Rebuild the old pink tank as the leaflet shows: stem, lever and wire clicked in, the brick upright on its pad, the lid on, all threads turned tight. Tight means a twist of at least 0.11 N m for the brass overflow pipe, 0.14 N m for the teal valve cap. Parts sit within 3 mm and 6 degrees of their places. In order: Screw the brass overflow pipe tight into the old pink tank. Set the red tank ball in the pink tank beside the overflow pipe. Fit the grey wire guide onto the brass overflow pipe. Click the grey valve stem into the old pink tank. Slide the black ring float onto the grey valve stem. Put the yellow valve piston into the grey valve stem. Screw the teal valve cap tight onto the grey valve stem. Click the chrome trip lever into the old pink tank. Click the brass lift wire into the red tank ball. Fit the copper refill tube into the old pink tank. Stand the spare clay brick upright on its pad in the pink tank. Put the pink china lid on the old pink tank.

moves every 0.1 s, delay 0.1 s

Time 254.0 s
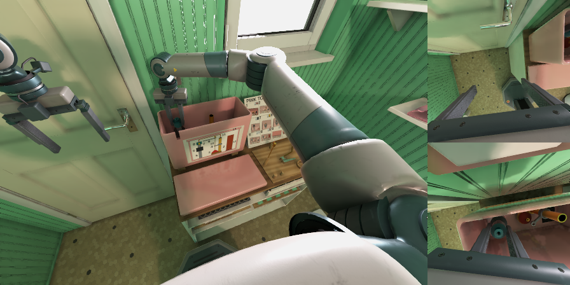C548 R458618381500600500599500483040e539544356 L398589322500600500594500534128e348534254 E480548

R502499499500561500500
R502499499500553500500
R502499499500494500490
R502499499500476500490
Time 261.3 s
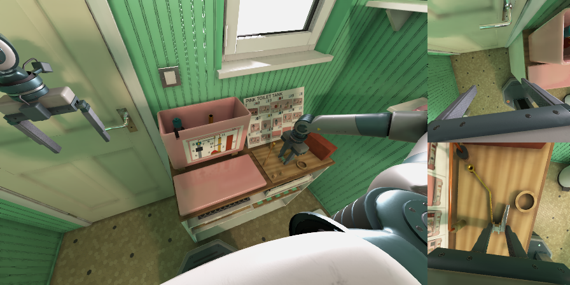C548 R600670363500600500533500406034e648559307 L397589322500600500594500534128e347534254 E480548

R500498499500500500490
R499492498500500500490
R499484497
R498476495
R497472493
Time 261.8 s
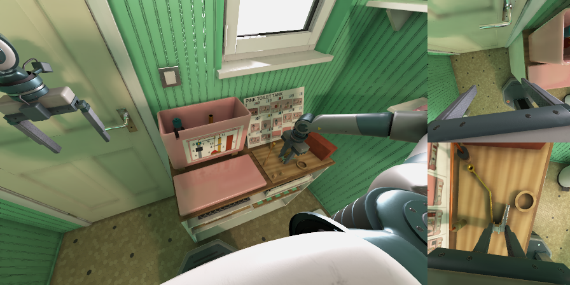C548 R599667363499600500533500406034e649558305 L397589322500600500594500534128e347534254 E480548

R497475494
R498480496
R499488498
hold
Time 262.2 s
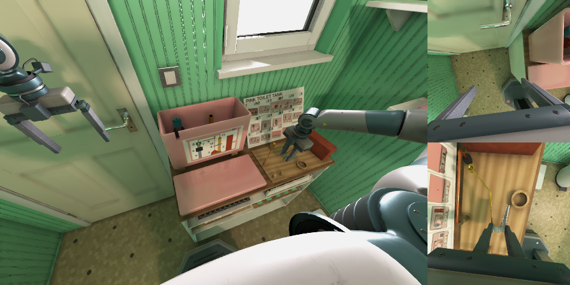C548 R599660361499600500533500406034e650557303 L397589322500600500594500534128e347534254 E480548

R500497499
hold
hold
R500486499
R499473499
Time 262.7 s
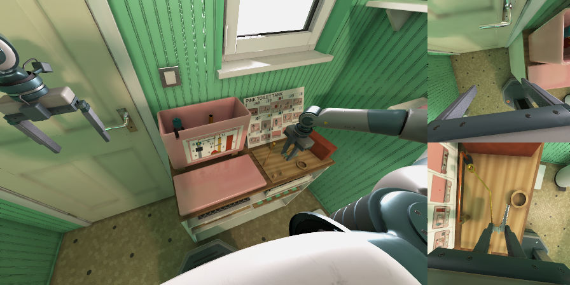C548 R599659361499600500533500406034e651557302 L397589322500600500594500534128e347534254 E480548

R499453499
R499439499
R497427499
R494422498500500499500
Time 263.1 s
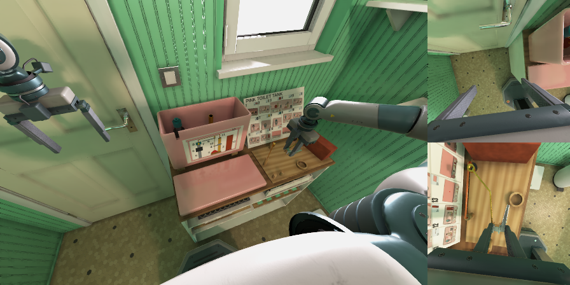C548 R599643361499600500533500406034e653555297 L397589322500600500594500534128e347534254 E480548

R485421498
R474424497
R459431496e484483528
R446441494e478478538
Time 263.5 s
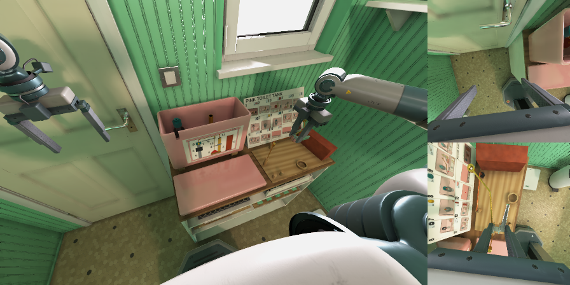C548 R593617361500600501533501406034e651552301 L397589322500600500594500534128e347534254 E480548

R434454493e471474546
R426467492
R421479492
R419487492
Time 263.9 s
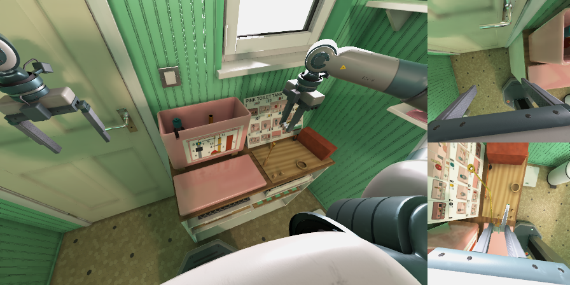C548 R571602359501600500533500406034e640543317 L397589322500600500594500534128e348534254 E480548

R418492492500500501500e446476553
R417493492
R418493492
R418493492
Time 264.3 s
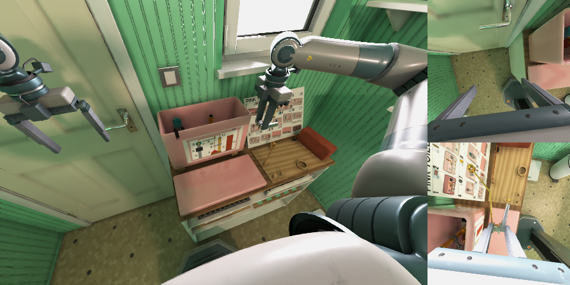C548 R547599357501600500533500406034e627537330 L397589322500600500594500534128e348534254 E480548

R418493492e428482541
R418493492e424482536
R418493492e422483531
R418493492e421486526
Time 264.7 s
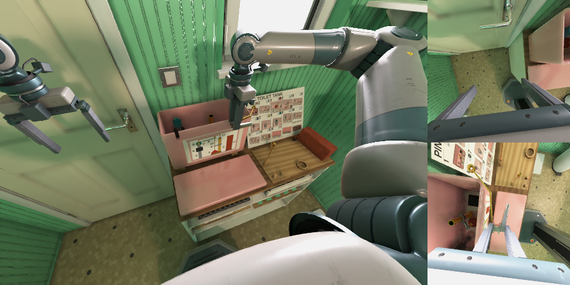C548 R519597355501600500533500406034e602530345 L397589322500600500594500534128e348534254 E480548

R418493492e420489521
R419493492e420491515
R422494493e422494510
R427494493e427495505
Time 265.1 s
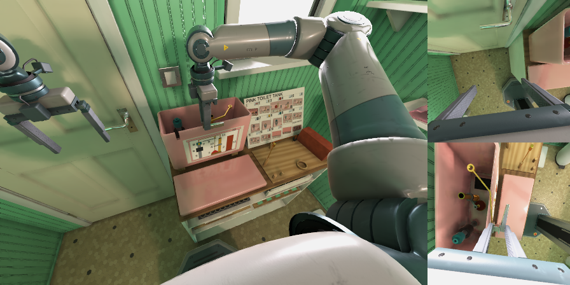C548 R490595352501600500533500406034e575526353 L398589322500600500594500534128e348534254 E480548

R440497494
R455500496
R474508498
R488513499
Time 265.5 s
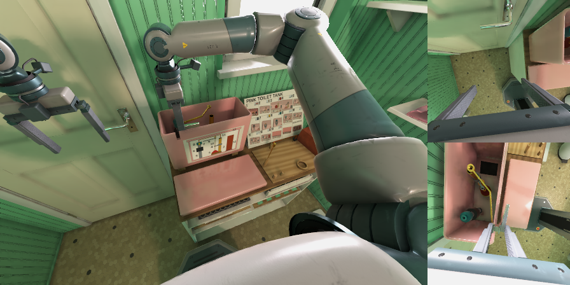C548 R467594350501600500533500406034e551525354 L398589322500600500594500534128e349534254 E480548

R497512500
hold
R501501499
hold
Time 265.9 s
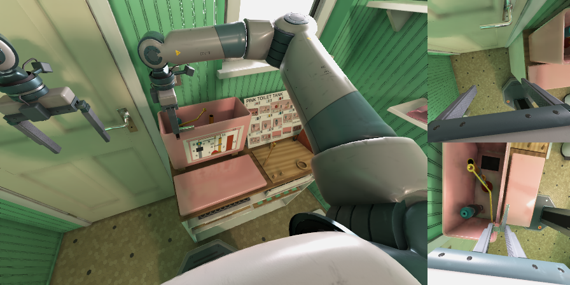C548 R464598350500600500533500406034e549527354 L398589322500600500594500534128e348534254 E480548

hold
hold
hold
R503499500
R504499500
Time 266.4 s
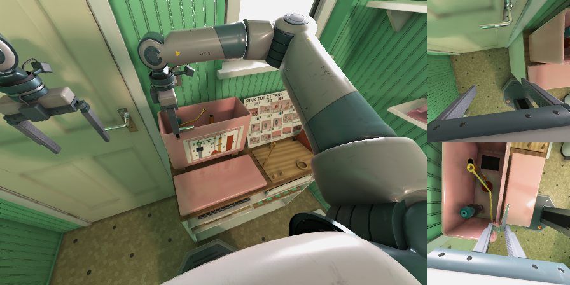C548 R464598350500600500533500406034e550527355 L398589322500600500594500534128e348534254 E480548

hold
hold
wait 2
R501501499
R500503498
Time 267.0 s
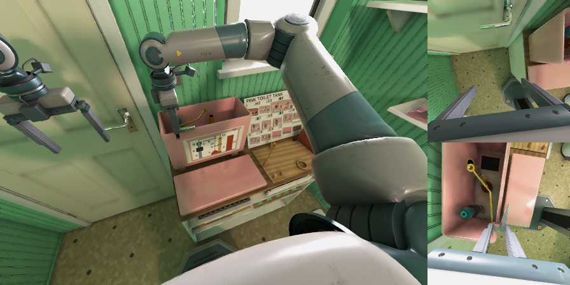C548 R465598351500600500533500406034e550527355 L398589322500600500594500534128e348534254 E480548

R500505498
R500506498
R501506499
R502506499
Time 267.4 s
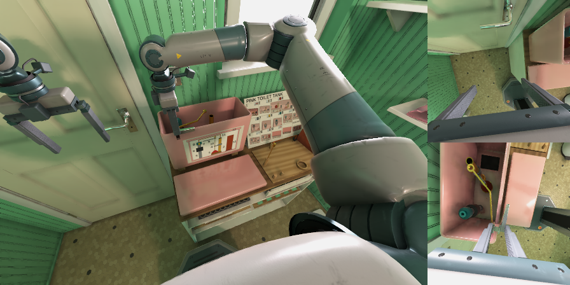C548 R465600350500600500533500406034e550528355 L398589322500600500594500534128e348534254 E480548

R502506499
R502506499
R502506499
R502506499
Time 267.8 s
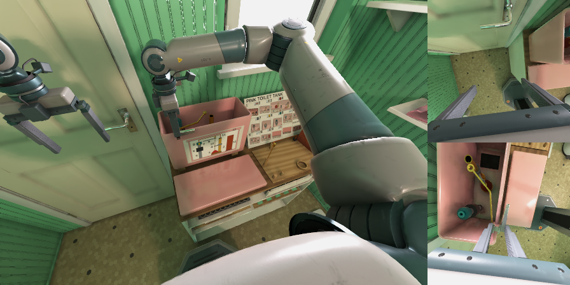C548 R465603350500600500533500406034e550529355 L398589322500600500594500534128e348534254 E480548

R502506499
R502506499
R502506499
R502506499
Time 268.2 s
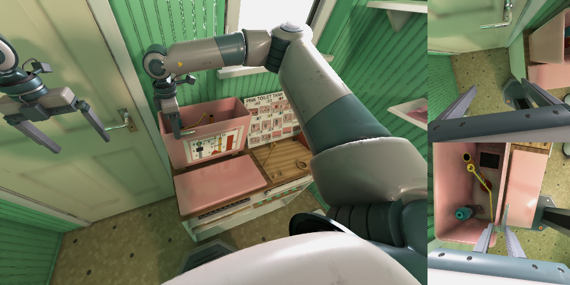C548 R465605350500600500533500406034e550531356 L398589322500600500594500534128e348534254 E480548

R502506499
R502506499
R502506499
R502506499
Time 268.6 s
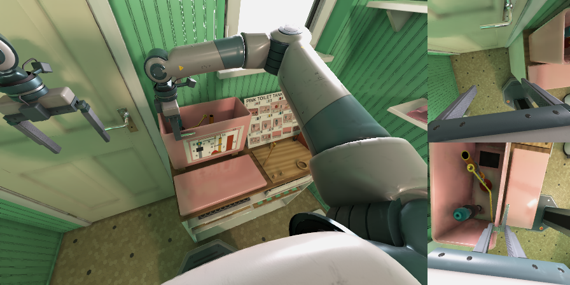C548 R465607350500600500533500406034e550532356 L398589322500600500594500534128e348534254 E480548

R502506499
R502506499
R502506499
R502506499
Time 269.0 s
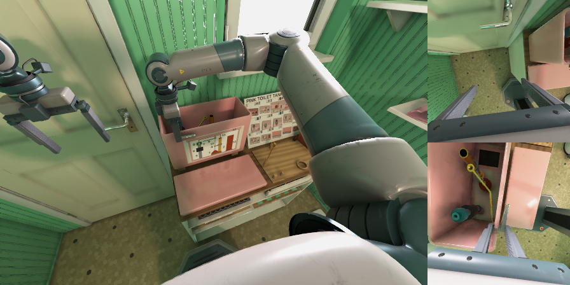C548 R465610350500600500533500406034e550534356 L398589322500600500594500534128e348534254 E480548

R502505499
R502499499
hold
hold
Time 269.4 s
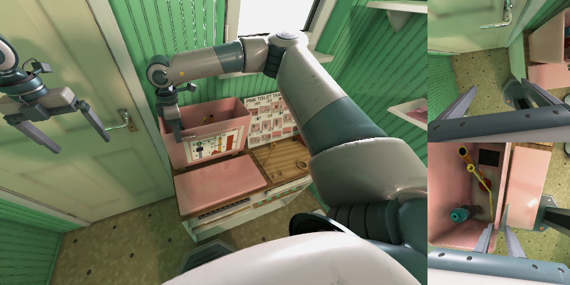C548 R465611350500600500533500406034e549534356 L398589322500600500594500534128e348534254 E480548

hold
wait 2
R502503499
R502507499
R502511499
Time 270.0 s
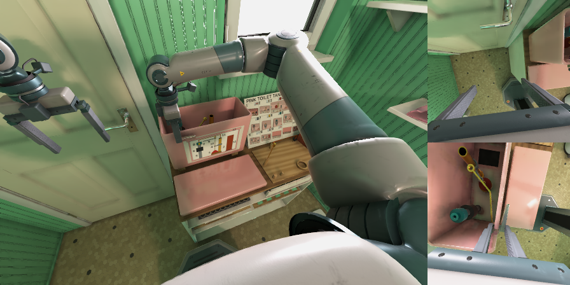C548 R465611350500600500533500406034e549534356 L398589322500600500594500534128e348534254 E480548

R502514499
R502510499
R502504499
R503500499
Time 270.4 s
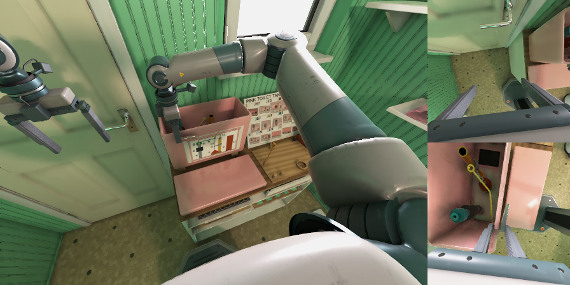C548 R464611351500600501533501406034e549535357 L397589322500600500594500534128e348534255 E480548

R503497499
R503496499
hold
hold
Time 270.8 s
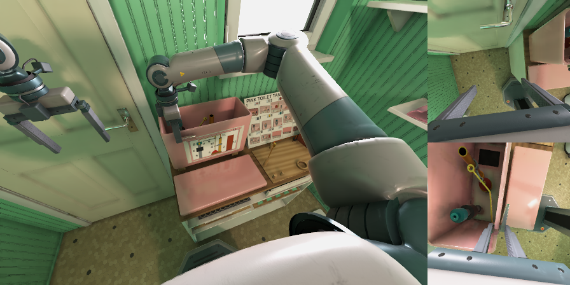C548 R465611350500600501533501406034e550534356 L398589322500600500594500534128e349534254 E480548

R502498499500500500500
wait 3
R502499499500500500514
hold
hold
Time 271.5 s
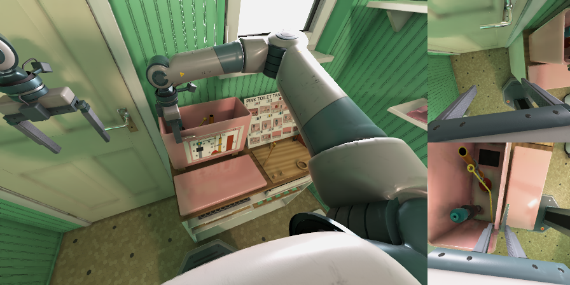C548 R465611350500600501533501406048e549534356 L398589322500600500594500534128e348534254 E480548

R501499499
R501494499
R501483499
R501471499
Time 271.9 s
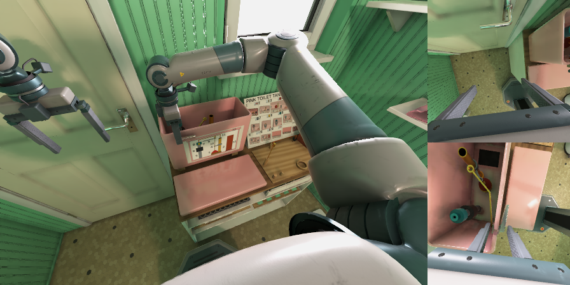C548 R465610350500600501533501406048e549533356 L398589322500600500594500534128e348534254 E480548

R501462500500499500500
R503462499
R505469500
R513480500500500500483
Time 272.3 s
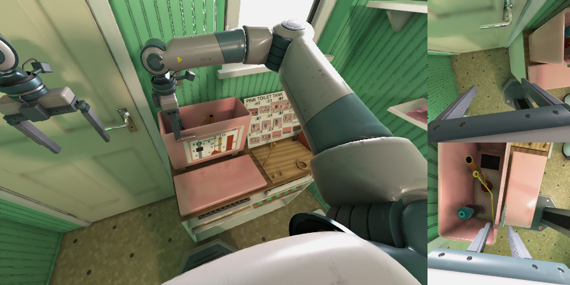C548 R465598350500600501534501406048e550527355 L398589322500600500594500534128e348534254 E480548

R525490501
R540498502
R556505503e552506500
R567510504e563508497
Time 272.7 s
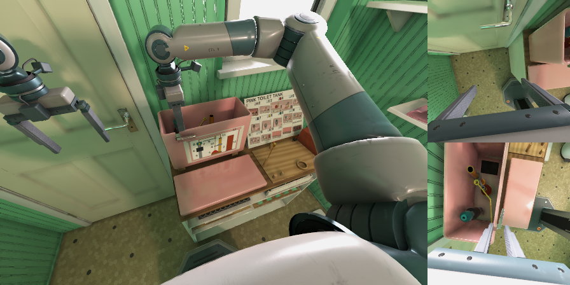C548 R474595351500600501534501406031e562527355 L398589322500600500594500534128e348534254 E480548

R573513504e569512494
R575515504e570515490
R576516504e571515485
R576516504
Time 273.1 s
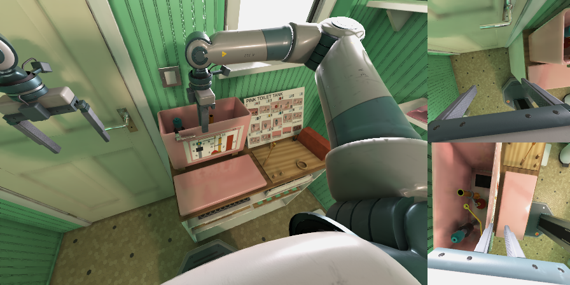C548 R498600353499600501534501406031e587531351 L398589322500600500594500534128e348534254 E480548

R575516504
R575516503
R575516504
R575516504
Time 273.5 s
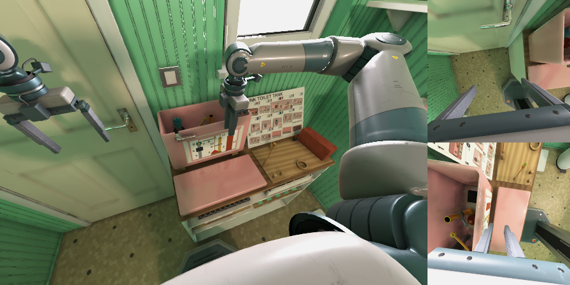C548 R521605354499600501534501406031e606536345 L397589322500600500594500534128e348534254 E480548

R575517504e559518459
R575518503500499499500e555519456
R574520504e552518453
R570522503
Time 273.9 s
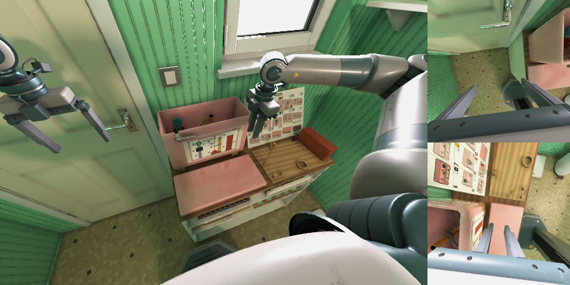C548 R550612356499600501534501406031e633544326 L397589322500600500594500534128e348534254 E480548

R562524503
R550524502
R534522501
R519517500500500499500
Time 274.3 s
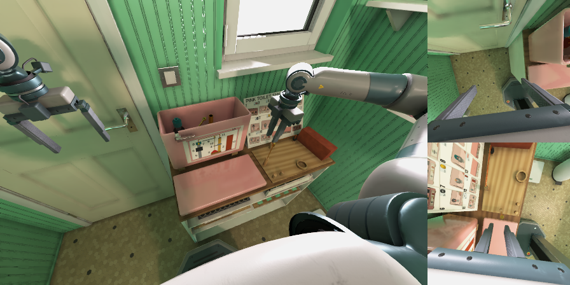C548 R570620358499600500535501406031e644550312 L397589322500600500594500534128e347534254 E480548

R508510500
hold
hold
hold
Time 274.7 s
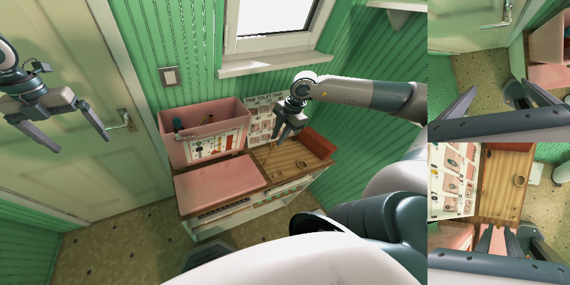C548 R574624358500600500535500406031e645551311 L397589322500600500594500534128e348534254 E480548

hold
hold
R499498499
R497498498
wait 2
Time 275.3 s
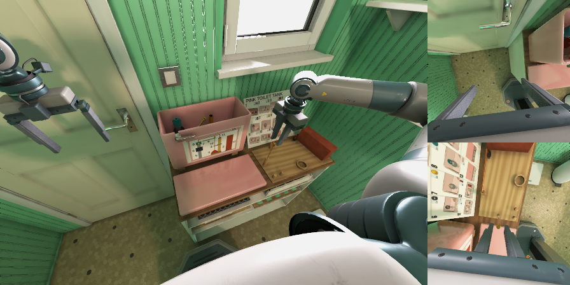C548 R573624358500600500535500406031e645551312 L397589322500600500594500534128e348534254 E480548

hold
R500501499
R499507499
R499515500
R499519500
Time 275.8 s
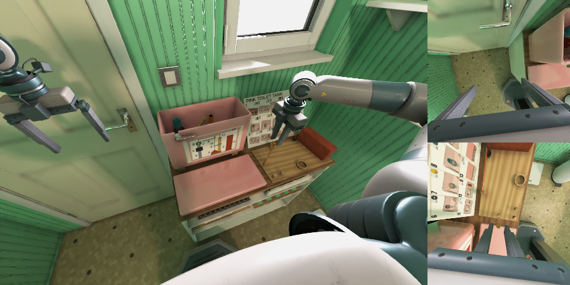C548 R573625358500600500535500406031e645551312 L397589322500600500594500534128e348534254 E480548

R499519499
R500512499500501500500
hold
R500501499
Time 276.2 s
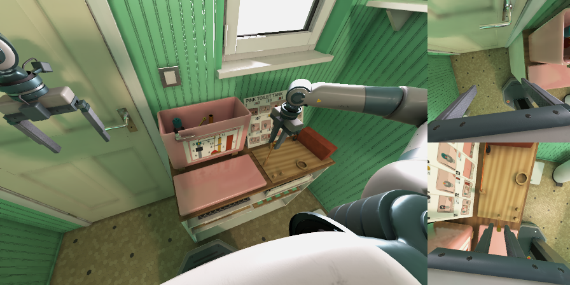C548 R573632358500600500534500406031e644553312 L397589322500600500594500534128e348534254 E480548

R499499498500500500469
hold
hold
hold
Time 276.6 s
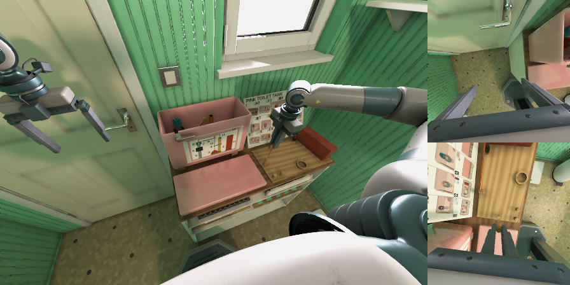C548 R573632358500600500534500406011e644553313 L397589322500600500594500534128e348534254 E480548

R500497499
R500488499
R500477499
R499464499
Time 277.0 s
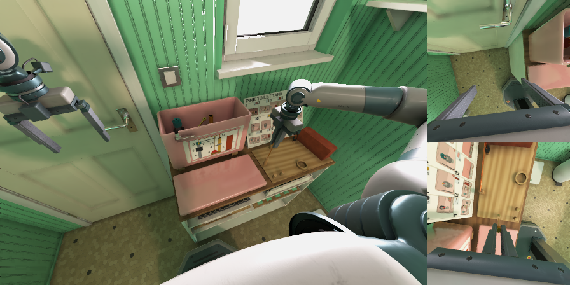C548 R573629358500600500534500406011e645552312 L397589322500600500594500534128e348534254 E480548

R499457499e498487501
R499460499
R500469499
R500482499
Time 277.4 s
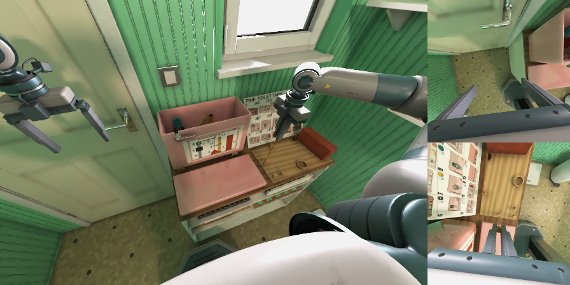C548 R573615358500600500534500406011e645548312 L397589322500600500594500534128e348534254 E480548

hold
hold
hold
R500487498
R499472499
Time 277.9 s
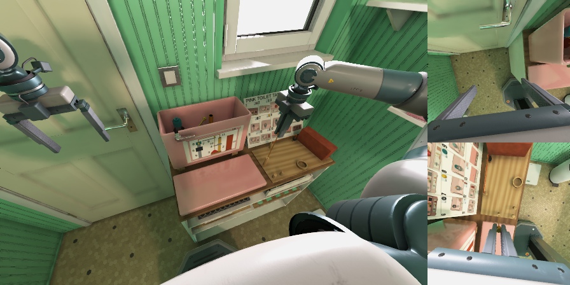C548 R573613358500600500534500406011e645548312 L397589322500600500594500534128e348534254 E480548

R497453499
R494439500
R487429503
R478425506e477469525
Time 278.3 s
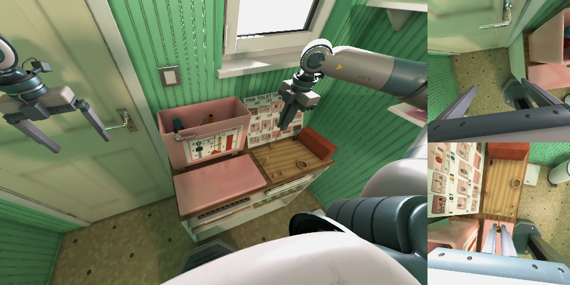C548 R572597358500600500534500406011e642543314 L397589322500600500594500534128e347534254 E480548

R466428509e466462533
R455434513e457459538
R444445516e449461541
R436454518e442462541
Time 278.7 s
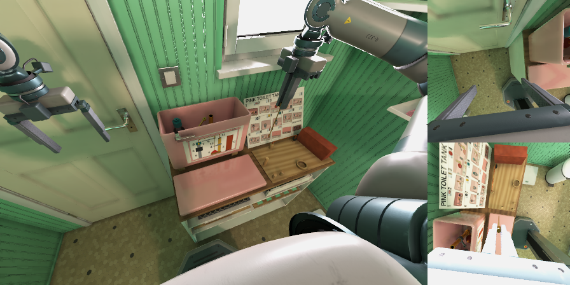C548 R560574362500600500534500406011e629530326 L397589322500600500594500534128e348534254 E480548

R430464520e437465539
R426470521e434462533
R425475522e431462528
R424477522e429466524
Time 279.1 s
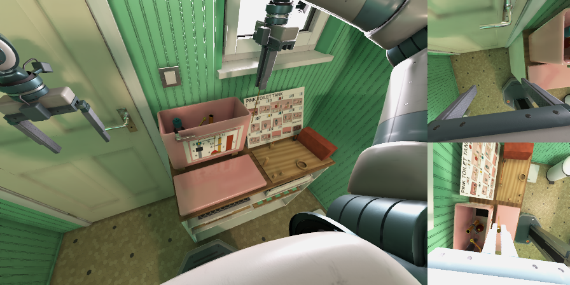C548 R536561369501600499534499406011e607517338 L397589322500600500594500534128e348534254 E480548

R424479523e426473522
R425481523
R427485522
R432491521
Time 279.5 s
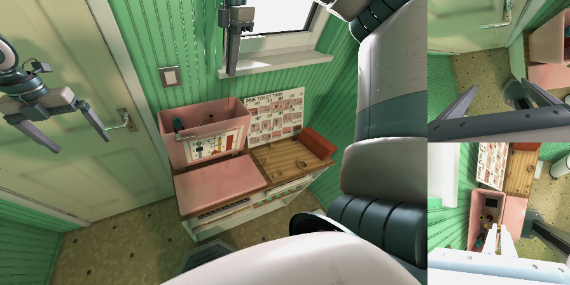C548 R510554378501600499534499406011e582508345 L397589322500600500594500534128e348534254 E480548

R446500516
R462510512
R480523506
R493533503
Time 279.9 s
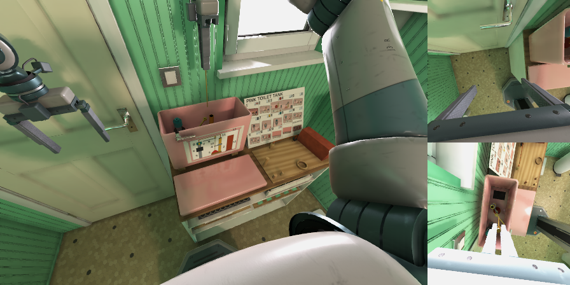C548 R493554383501600499534499406011e568508347 L398589322500600500594500534128e348534254 E480548

R500535501
R502530500
R502518499
hold
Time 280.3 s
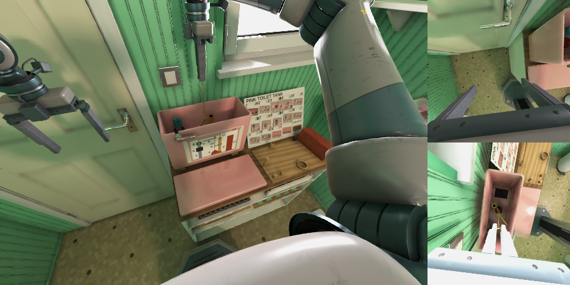C548 R490566384500600500534500406011e567514350 L398589322500600500594500534128e348534254 E480548

R501501498
hold
hold
hold
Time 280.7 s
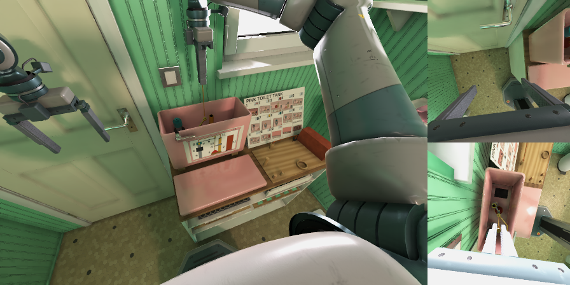C548 R491567384500600500534500406011e568515350 L398589322500600500594500534128e348534254 E480548

hold
R502499499
hold
R503500499
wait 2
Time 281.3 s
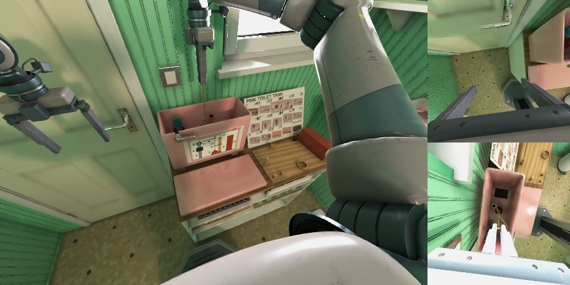C548 R491568384500600500534500406011e568515350 L398589322500600500594500534128e348534254 E480548

R501499499
hold
R500500499
R500502498501501500500e498499500
R500505498e499500500
R501505498
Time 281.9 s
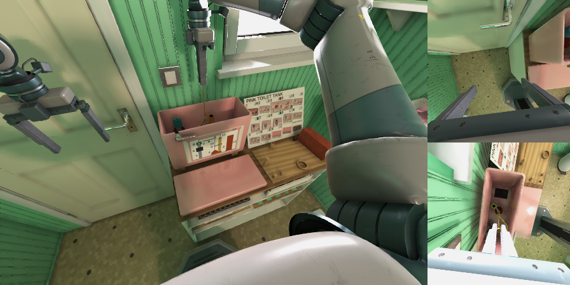C548 R491568384500600500534500406011e568514350 L398589322500600500594500534128e348534254 E480548

R501505499
R501505500
R501505500
R501505499
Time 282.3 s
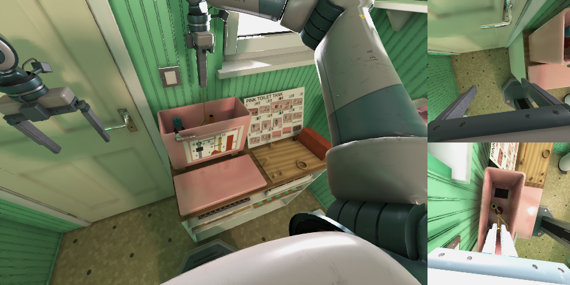C548 R491570384500600501533501406011e569515350 L398589322500600500594500534128e348534254 E480548

R501505499
R501505498
R501505499
hold
